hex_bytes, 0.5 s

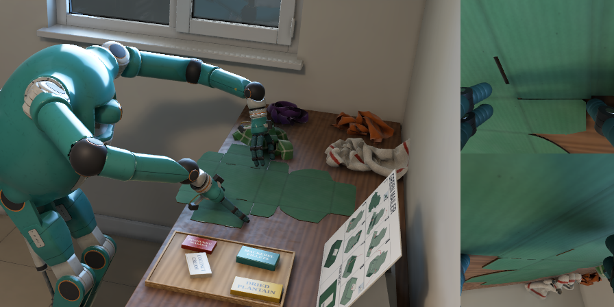R 67 945 1708, 58 67 47, -54 -12 83, 126, tips 0 -76 145, 12 74 147, -12 74 147. L 187 941 2041, 23 92 -32, 46 18 87, 92, tips 0 57 145, 12 -52 147, -12 -52 147. Base. Camera 1787, 3 41 91, 100 -7 0

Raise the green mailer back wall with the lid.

A068285E380080080000080080080080080080080080080098F5877F18188028266228007D0804800800800800800800800800800
